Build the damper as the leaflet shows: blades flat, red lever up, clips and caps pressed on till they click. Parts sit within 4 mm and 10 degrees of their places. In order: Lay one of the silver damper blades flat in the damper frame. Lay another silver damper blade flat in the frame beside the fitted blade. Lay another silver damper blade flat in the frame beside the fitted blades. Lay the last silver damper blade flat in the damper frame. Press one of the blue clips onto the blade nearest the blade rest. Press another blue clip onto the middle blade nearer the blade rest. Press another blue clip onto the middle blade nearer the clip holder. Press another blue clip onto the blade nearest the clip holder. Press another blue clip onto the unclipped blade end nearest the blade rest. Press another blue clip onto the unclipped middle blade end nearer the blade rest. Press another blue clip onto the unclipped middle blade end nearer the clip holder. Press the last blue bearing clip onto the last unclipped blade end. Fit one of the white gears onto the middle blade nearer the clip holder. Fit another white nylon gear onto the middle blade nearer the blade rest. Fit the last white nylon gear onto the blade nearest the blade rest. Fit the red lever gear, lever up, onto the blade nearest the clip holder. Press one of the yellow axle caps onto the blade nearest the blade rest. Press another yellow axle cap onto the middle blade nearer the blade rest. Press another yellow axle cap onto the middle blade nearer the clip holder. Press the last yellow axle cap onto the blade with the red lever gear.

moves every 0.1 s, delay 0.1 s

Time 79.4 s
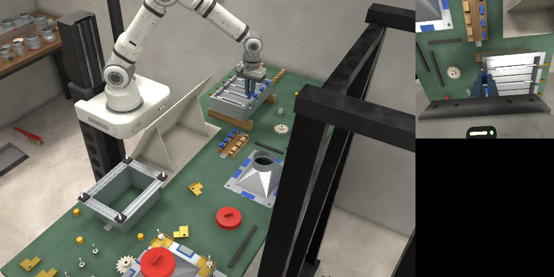C539 R546725591499600500416499554011e468616596

R499509501
R499504500
hold
hold
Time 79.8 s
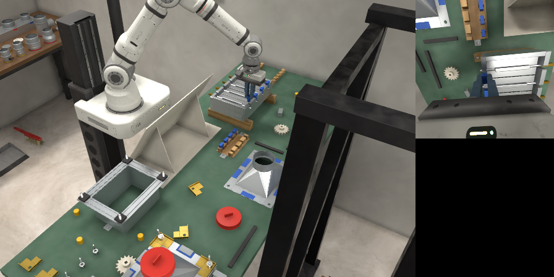C539 R545727591499600500416499554011e469616596

R500500500
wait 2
R500504500
R500509500500500501500
R500512500
R500512500
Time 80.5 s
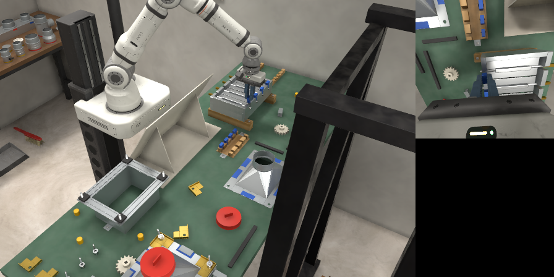C539 R546730591498600500416499554011e471618596

R499513500
R500515500
R500515500
R499518500
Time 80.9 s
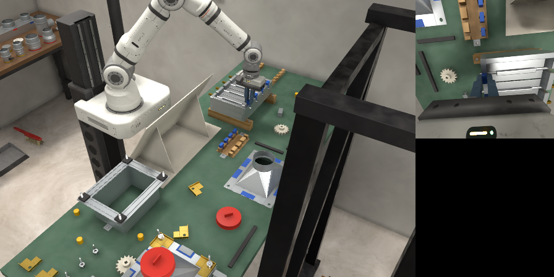C539 R546733592499600500416499554011e472619596

R499519500
hold
hold
R499514500
R499508500
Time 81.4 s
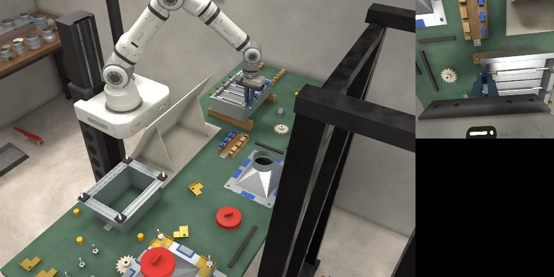C539 R546733592500600500416500554011e472619596

R499503500
R499499500
R499498500
hold
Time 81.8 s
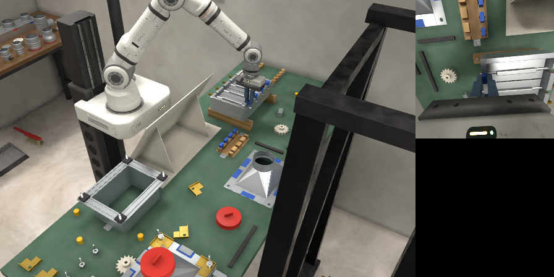C539 R546733592499600500416499554011e472619596

hold
R499498500500500500515
hold
hold
hold
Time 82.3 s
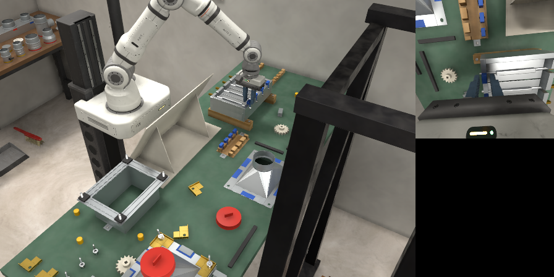C539 R545733591500600500416500554026e471618596

R501496500
R500488500
R498482497
R494480491
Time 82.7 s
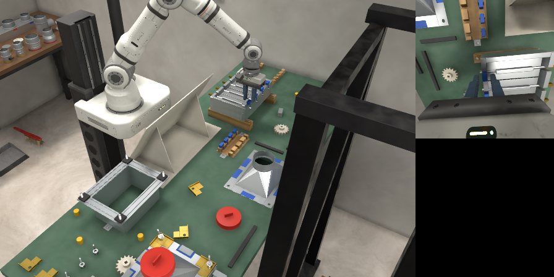C539 R545729591499600500416499554026e469617596

R487487482500500501503
R479499471
R476514466499501500500
R476528468500500499500
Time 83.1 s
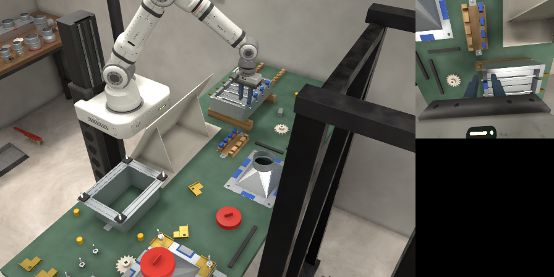C539 R539726582499600500416499554029e465614593

R479537474
R483540480
R488535487
R494526493
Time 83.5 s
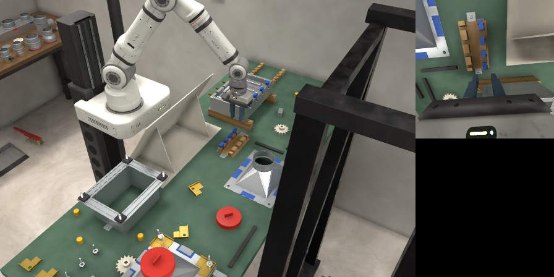C539 R531744571499600500416499554029e469617586

R498517498
R499511500
R500506500
hold
